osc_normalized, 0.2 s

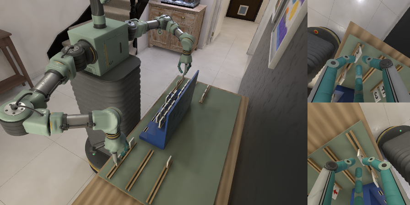R 390 -387 91, 5 0 -100, -50 86 -3, 20, tips 0 -18 146, 16 9 147, -16 9 147. L 390 440 89, 5 0 -100, 50 86 3, 20, tips 0 18 146, 15 -9 146, -15 -9 146. Base. Camera 704 -700 804, -33 67 -67, 88 48 4

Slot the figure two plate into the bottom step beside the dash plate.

[0.000, 0.011, -0.002, 0.000, 0.000, 0.000, 0.72, 0.000, 0.000, 0.000, 0.000, 0.000, 0.000, 0.000, 0.000, 0.000, 0.000, 0.000, 0.000, 0.000, 0.000, 0.000, 0.73, 0.000, 0.000, 0.000, 0.000, 0.000, 0.000, 0.000, 0.000, 0.000, 0.000, 0.000, 0.000]
